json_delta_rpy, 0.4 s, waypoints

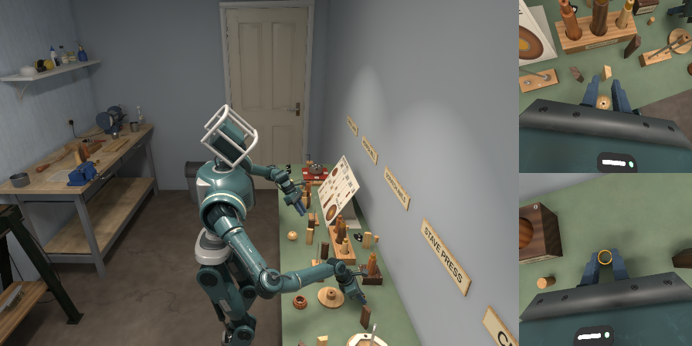R 616 -289 17, 59 1 -81, 1 -100 0, 22. L 397 102 178, 52 -27 -81, -47 -88 0, 23. Base. Camera 254 -1254 1076, -5 89 -45, 100 4 -2

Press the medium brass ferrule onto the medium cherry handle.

{"right": {"position": {"x": -0.5, "y": 0.3, "z": 5.4}, "rotation": {"roll": 0.0, "pitch": -0.2, "yaw": 0.0}, "grip": 0.00}, "left": {"position": {"x": -1.1, "y": 1.1, "z": -0.6}, "rotation": {"roll": 0.0, "pitch": 0.2, "yaw": 0.0}}, "base": {"forward": -0.8, "left": 0.6, "turn_left": 0.0}}
